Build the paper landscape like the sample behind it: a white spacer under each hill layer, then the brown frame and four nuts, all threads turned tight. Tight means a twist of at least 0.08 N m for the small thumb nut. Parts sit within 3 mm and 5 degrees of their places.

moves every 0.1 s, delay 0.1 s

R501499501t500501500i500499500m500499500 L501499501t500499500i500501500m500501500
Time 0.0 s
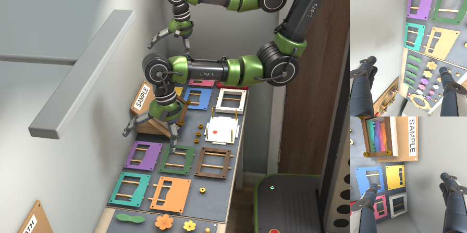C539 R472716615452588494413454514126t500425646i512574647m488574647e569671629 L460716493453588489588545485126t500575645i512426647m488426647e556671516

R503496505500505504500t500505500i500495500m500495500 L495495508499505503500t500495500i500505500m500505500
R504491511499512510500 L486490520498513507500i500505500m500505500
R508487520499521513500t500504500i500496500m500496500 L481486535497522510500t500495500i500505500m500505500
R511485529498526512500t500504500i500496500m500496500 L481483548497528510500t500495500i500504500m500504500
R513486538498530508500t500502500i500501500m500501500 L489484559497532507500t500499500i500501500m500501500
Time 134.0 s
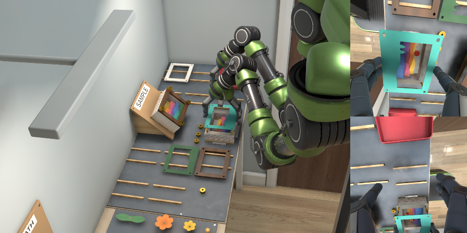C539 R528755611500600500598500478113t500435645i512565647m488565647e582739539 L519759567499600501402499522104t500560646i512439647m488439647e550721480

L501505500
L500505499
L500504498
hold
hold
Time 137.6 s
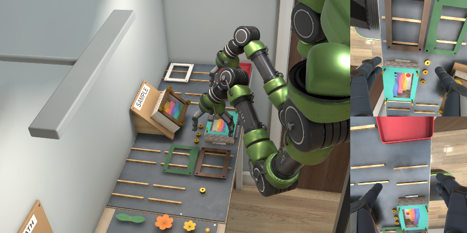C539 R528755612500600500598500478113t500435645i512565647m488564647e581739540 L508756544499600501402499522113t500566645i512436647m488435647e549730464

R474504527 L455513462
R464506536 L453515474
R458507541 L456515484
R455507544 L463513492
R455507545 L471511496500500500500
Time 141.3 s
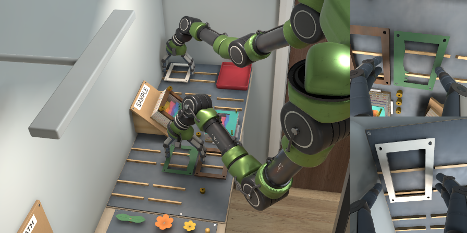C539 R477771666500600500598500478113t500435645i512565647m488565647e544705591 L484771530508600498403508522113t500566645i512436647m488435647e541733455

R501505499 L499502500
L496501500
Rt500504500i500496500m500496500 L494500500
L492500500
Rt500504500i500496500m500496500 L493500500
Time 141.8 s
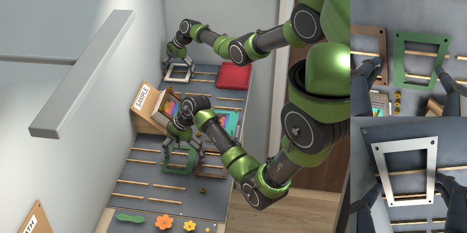C539 R478773666500600500598500478109t500436645i512563647m488563647e544704592 L482771530508600498403508522113t500565645i512436647m488435647e540732455

R501494498t500504500 L494500500
R502489498t500506501i500497501m500497501 L496500500
R505481495 L498497499
R509475490t500507501i500494501m500494501 L498493499500500500500
R517475477t500506501 L495490500501500503500t500501500
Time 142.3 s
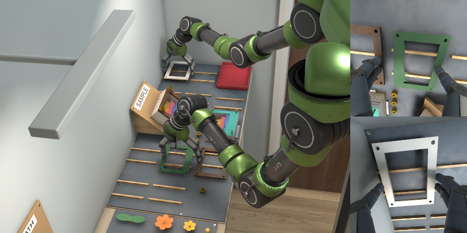C539 R478769666500600500598500478105t500440645i512562647m488562647e544706591 L480771531508600498403508522113t500565645i512436647m488435647e539732456

R525479464 L492490501501501506500
R532485452 L492492500501501507500
R535489447 L494495500501501506500
R536490444 L496497500t500499500
R537491444
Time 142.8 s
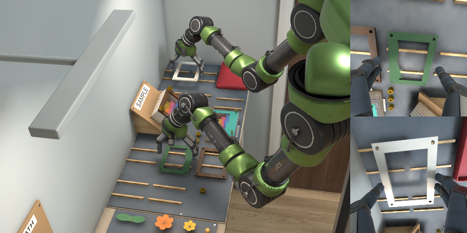C539 R489762648499600501597501478104t500440645i512561647m488561647e554722576 L477768532500600500403500523114t500566645i512436647m488435647e539732456

R537491444
R537492444
R537492444
R537492443
R537491443
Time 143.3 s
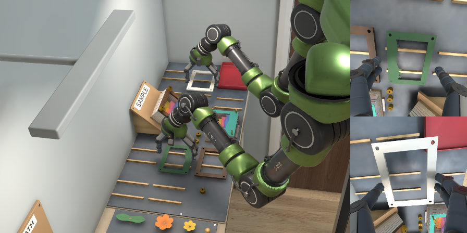C539 R504758623499600501597501478104t500440645i512561647m488561647e568735556 L476768532500600500403500523113t500565645i512436647m488435647e539732457

R536491443
R533492443
R529493444
R523494448
R518494453
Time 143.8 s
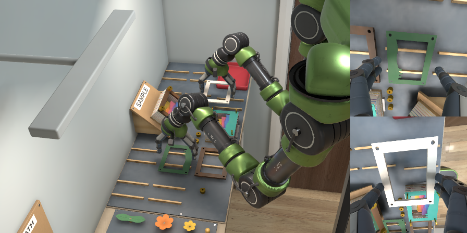C539 R518754597499600501597501478104t500440645i512561647m488561647e582740536 L476768532500600500403500523113t500565645i512436647m488435647e539732457

R513495461
R509496468
R506498477
R504499485
R502499492
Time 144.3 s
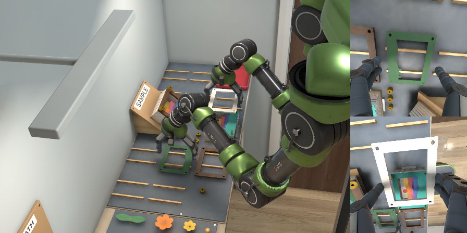C539 R522753582500600501598500478104t500440645i512561647m488561647e592740525 L476768532500600500403500523113t500565645i512436647m488435647e539732457

hold
hold
hold
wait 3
R500500494
R499501487
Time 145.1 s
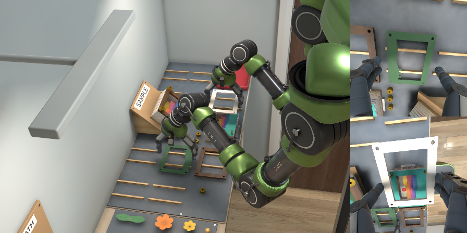C539 R522753581500600500598500478104t500440645i512561647m488561647e593739524 L476768532500600500403500523113t500565645i512436647m488435647e539732457

R496502476
R495504467
R495506465
R496508469
R497510478
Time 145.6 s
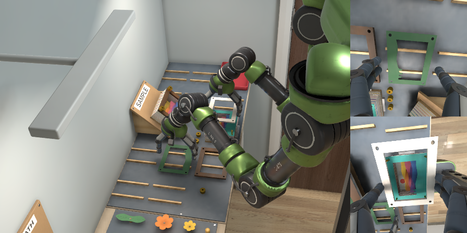C539 R519755570500600501598500478104t500440645i512561647m488561647e599739522 L476768532500600500403500523113t500565645i512436647m488435647e539732457

R498510486
R499508493
R500506497
R501506499
R501505499
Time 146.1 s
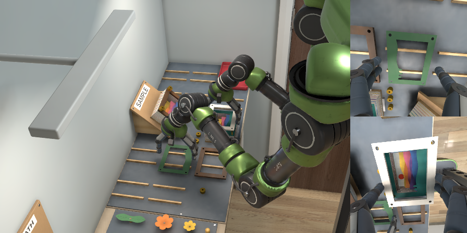C539 R518759565500600500598500478104t500440645i512561647m488561647e603738521 L476768532500600500403500523113t500565645i512436647m488435647e539732457

R501503499
hold
hold
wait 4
R501502500 L500504499
R500505500 L500510499500499500500
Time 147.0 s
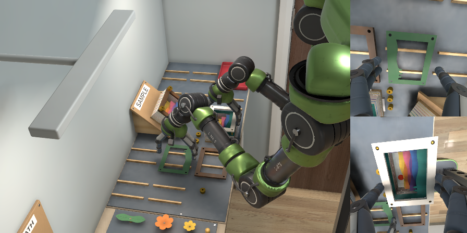C539 R518760565500600500598500478104t500440645i512561647m488561647e604737520 L476768532500600500403500523113t500565645i512436647m488435647e539732457

R500508499 L500515499
R500509499 L500516499
R501508499 L500513499
R501506499t500504501i500496501m500496501 L500508499
Rt500501500i500499500m500499500 L501504499
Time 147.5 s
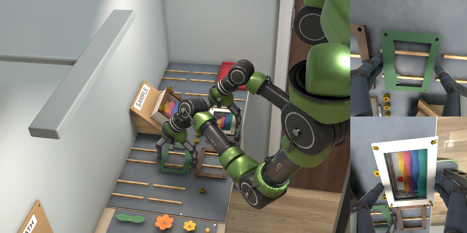C539 R518764565500600500598500478104t500440645i512561647m488561647e605737520 L476774532500600500403500522113t500565645i512436647m488435647e539732456

Rt500499500i500501500m500501500
Rt500498500i500502500m500502500 L501500499
Rt500497500i500503500m500503500
hold
Rt500497500i500501500m500501500
Li500499500
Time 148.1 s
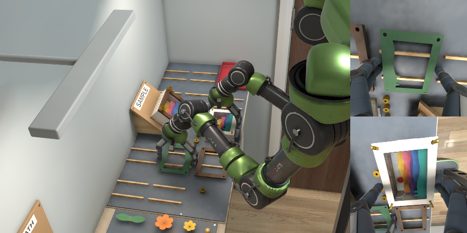C539 R518764565500600500598500478112t500435645i512564647m488564647e605737520 L476775532500600500403500522113t500565645i512436647m488435647e539732456

Rt500499500 Lt500496500i500504500m500504500
Lt500497501i500502501m500502501
Lt500494501i500505501m500505501
Lt500494501i500506501m500505501
R501498500
R501494500
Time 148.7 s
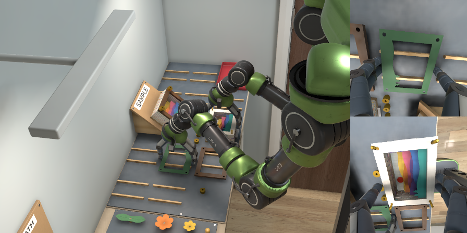C539 R518764565500600500598500478113t500434645i512564647m488564647e605737520 L476775532500600500403500522105t500560646i512439647m488438647e539732456

R501487500t500505500i500497500m500496500 Lm500505501
R501478503t500513500i500489500m500489500 Lt500496501
R501472508i500489500m500489500
R503476521t500512500i500489500m500489500 L501496498
R504486533500499500500t500512500i500489500m500489500 L501491497
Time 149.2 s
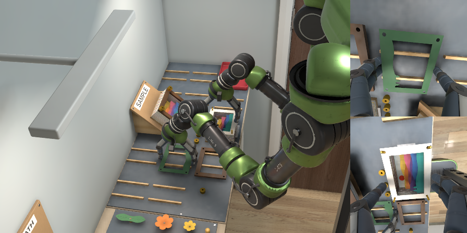C539 R518757567500600500598500478092t500446645i512554647m488554647e602738521 L476775532500600500403500522105t500560646i512439647m488439647e539732456

R506494541500494500500t500512500i500489500m500489500 L504482495
R506497543500487500500t500512500i500489500m500489500 L509475492
R506499543500481500500t500512500i500488500m500488500 L521471490
R506499543500479500500t500512500i500488500m500488500 L534470489
R506500543501478500500t500512500i500488500m500488500 L547471490
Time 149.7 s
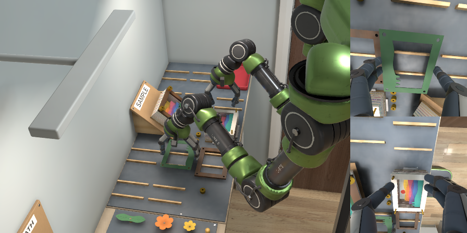C539 R521755586500600500600500494059t500463645i512539647m488539647e590740526 L480766529499600500403499522104t500561646i512439647m488439647e541733454

R506501542501478500500t500512500i500488500m500488500 L554473493
R505505542501478500500t500507500i500488500m500488500 L555477504
R504509541500478500500t500505500i500494500m500494500 L550481517
R502515539500478500500t500503500i500494500m500495500 L542487532
R501519536500478500500t500504499i500498499m500498499 L533492543
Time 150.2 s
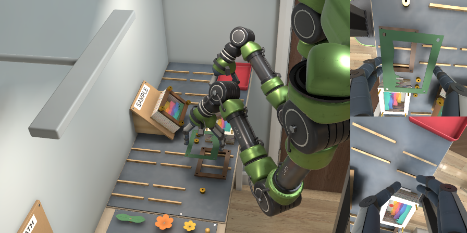C539 R524757605499600500596501528031t500476645i512524647m488524647e580739541 L502755530499600500403499522104t500561646i512439647m488439647e548735451

R501519531500480500500t500502500i500497500m500498500 L526496545
R501516525500483500500t500503499i500497499m500497499 L520497542
R501512517501488500500t500499500i500500501m500501500 L516497534
R501507510501493500500t500499500i500499500m500499500 L512497526
R501503504501496500500i500501500 L509498518
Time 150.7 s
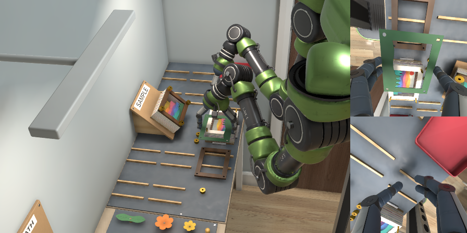C539 R525765617500600500585501552026t500479645i512521647m488521646e576737552 L513754548499600499403500522104t500561646i512439647m488439647e550730465

L506499511m500503500
hold
L502499502501500500500
hold
R501499499
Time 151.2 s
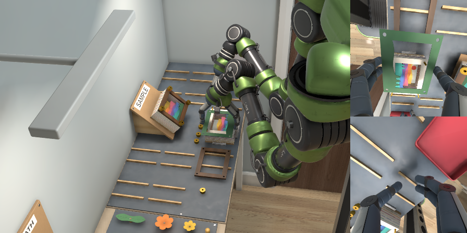C539 R525765618500600500584500555026t500478645i512521646m488521646e575737553 L515753552500600500403500522104t500561646i512439647m488439647e550728469

hold
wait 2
L501501503
L503502510
L505504522
L506505531
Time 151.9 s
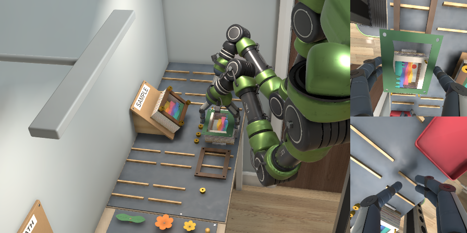C539 R525765618500600500584500554026t500478645i512521646m488521646e575737553 L516754554500600500403500522104t500561646i512439647m488439647e550727470

L507507533
L506509529500499501500
L505510520
L503510511
L501508504
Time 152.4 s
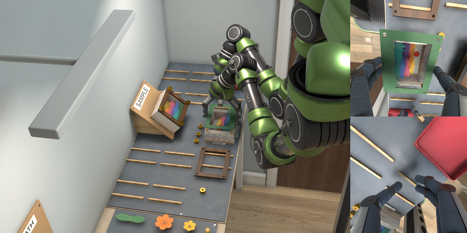C539 R525766618500600500584500554026t500478645i512521646m488521646e575737553 L519758567499600499402499522104t500561646i512439647m488439647e550721480

L501506500
L500505499
L501505499
L501504499
hold
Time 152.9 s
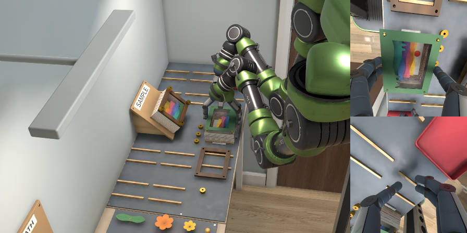C539 R525765618500600500584500554026t500478645i512521646m488521646e575737553 L519761568499600500402499522104t500561646i512439647m488439647e551721480

hold
hold
hold
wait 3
L500502499
L500506499
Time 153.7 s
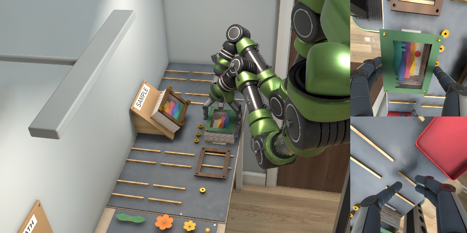C539 R525765618500600500584500554026t500478645i512521646m488521646e575737553 L519762568499600500402499522104t500561646i512439647m488439647e551721480

L500507499
L500506499t500496500i500503500
L500503499t500499500i500501500m500501500
Lt500501500i500499500m500499500
L501501498t500502500i500498500m500498500
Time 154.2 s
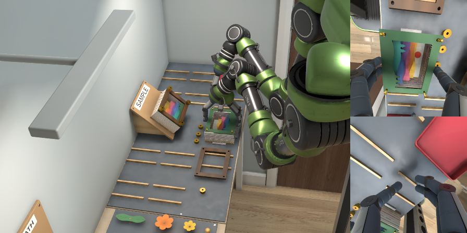C539 R525765618500600500584500554026t500478645i512521646m488521646e575737553 L519764568499600500402499522105t500561646i512439647m488439647e551721480

Lt500502500i500498500m500498500
hold
L501498499t500501500i500499500m500499500
L501493499t500502500i500499500m500499500
L500487498
L499479493i500499500
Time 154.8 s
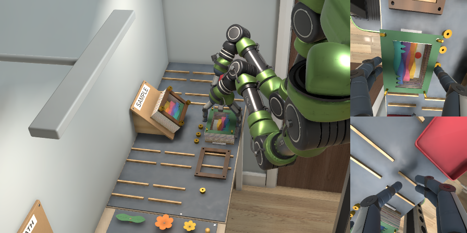C539 R525765618500600500584500554026t500478645i512521646m488521646e575737553 L519764568499600500402499522110t500564646i512437647m488436647e551721479

L497476485
L494482469
L491492454500501499500
L489502442
L488507437
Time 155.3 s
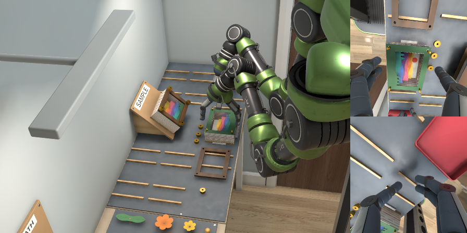C539 R525766618500600500584500554026t500478645i512521646m488521646e575737553 L516757559499600500402499522112t500565646i512436647m488436647e550725473

L489511441
L491513448
L493514458
L495512467
L496509477
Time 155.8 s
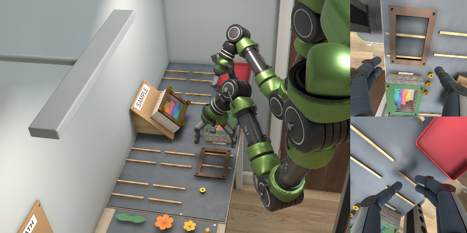C539 R525765618500600500584500554026t500478645i512521646m488521646e575737553 L510761535500600501403500523112t500565646i512436647m488436647e551735453

L498506485
L499503492
L500501496
hold
hold
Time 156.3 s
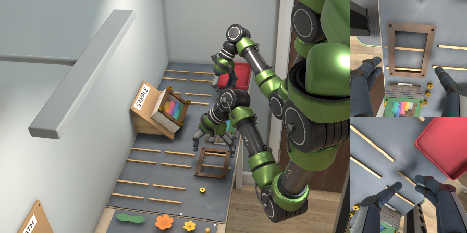C539 R525765618500600500584500554026t500478645i512521646m488521646e575737554 L509764528500600500403500523112t500565646i512436647m488436647e552737447

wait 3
L500504498
L500508497
L500515496500499500500
L501518496
L501518497
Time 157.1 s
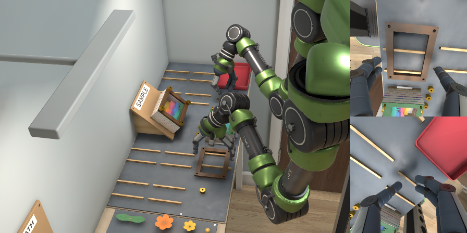C539 R525765618500600500584500554026t500478645i512521646m488521646e575737554 L509768527500600500402500522112t500565646i512436647m488436647e552737446

L501515498
L500511499
L500507499
hold
L501501499
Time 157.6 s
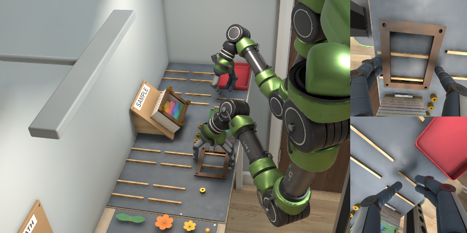C539 R525765618500600500584500554026t500478645i512521646m488521646e575737554 L508774527500600500402500522112t500565646i512436647m488436647e553738444

hold
Li500501500m500501500
Lt500496501i500504501m500504501
Lt500497500i500503500m500503500
Lt500498500i500502500m500502500
Lt500496501i500504501m500504501
Lt500496501
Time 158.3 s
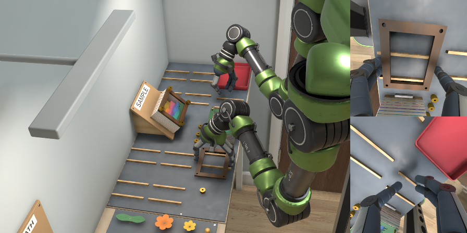C539 R525765618500600500584500554026t500478645i512521646m488521646e575737554 L509774527500600500402500522107t500563646i512438647m488439647e553738444

L501497499t500495501i500504501m500504501
L501493499
L501484500
L500474500
L501465502m500504500
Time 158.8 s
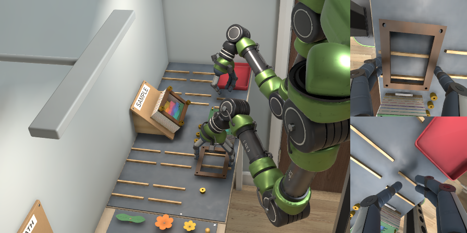C539 R525765618500600500584500554026t500478645i512521646m488521646e575737554 L509772527500600500402500522105t500561646i512439647m488439647e553737444

L502459506
L505462517
L508473532
L510486546
L512494556
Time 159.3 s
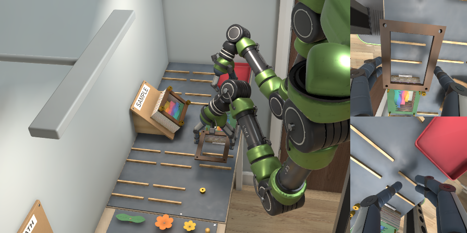C539 R525765618500600500584500554026t500478645i512521646m488521646e575737554 L510757533500600500402500522105t500561646i512439647m488440647e551735453

L513498557
L513499554
L511500546501501500500
L509500537
L507500526
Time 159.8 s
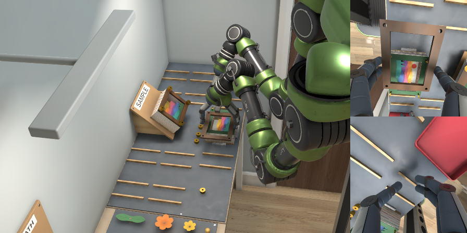C539 R525766618500600500584500554026t500478645i512521646m488521646e575737553 L516756557500600499402500522105t500561646i512439647m488440647e550726473

L505499517
L503499509
L502499504
hold
hold
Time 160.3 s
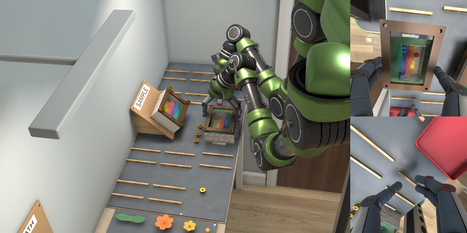C539 R525765618500600500584500554026t500478645i512521646m488521646e575737553 L518756565500600500403500522105t500561646i512439647m488440647e550722479

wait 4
L501499502
L502500507499500500500
L503502512498500501500
L504504515497500501500
L503505512
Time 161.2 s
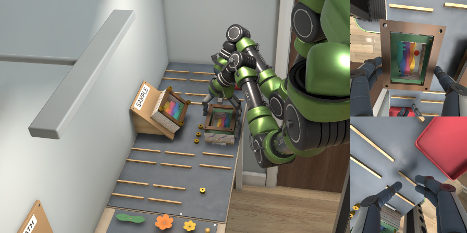C539 R525765618500600500584500554026t500478645i512521646m488521646e575737553 L519756568500600499403500522105t500561646i512439647m488440647e550720481

L502506507
L501506502
L501505500
L501505499
L501505499
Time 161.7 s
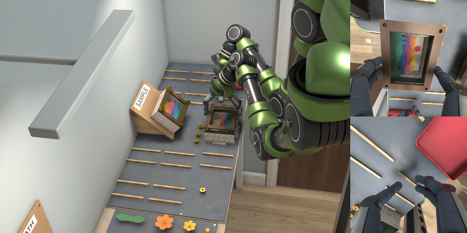C539 R525765618500600500584500554026t500478645i512521646m488521646e575737553 L520759571499600497403500522105t500561646i512439647m488440647e550717485

L501504499
hold
hold
hold
hold
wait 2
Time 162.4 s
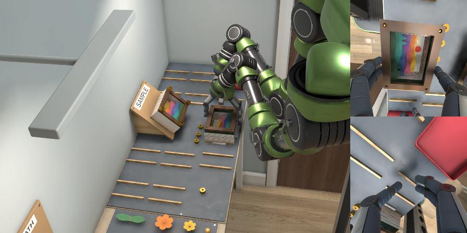C539 R525765618500600500584500554026t500478645i512521646m488521646e575737553 L520761571499600497403500522105t500561646i512439647m488440647e550717484

L501502499
L501505499
L501506499
L501505499t500497500i500502500m500503501
L501503499t500499500i500501500m500501500
Lt500501500i500499500m500499500
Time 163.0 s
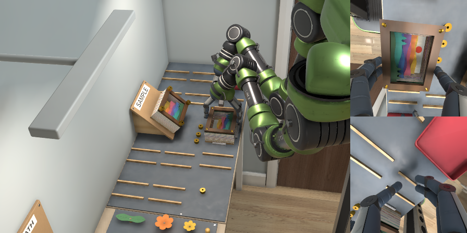C539 R525765618500600500584500554026t500478645i512521646m488521646e575737553 L520763571499600497403500522105t500562646i512439647m488439647e551718484

Lt500502500i500498500m500498500
hold
hold
Lm500498500
Lt500501500i500499500
hold
Lt500502500i500498500
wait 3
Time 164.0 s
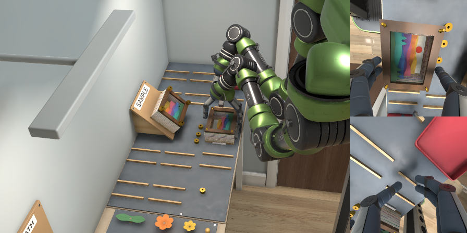C539 R525765618500600500584500554026t500478645i512521646m488521646e575737553 L520763571499600497403500522113t500566646i512435647m488436647e551718484

R501494499e499495501 L501494499e500495501
R501487499e499487501 L501487499e500487501
R500477499e499479502 L501477499e500479501
R500470499e499475503 L501471498e500474502
R501469499e499474503 L501469498e499473502
R501471499e499474502 L500472498e499473502
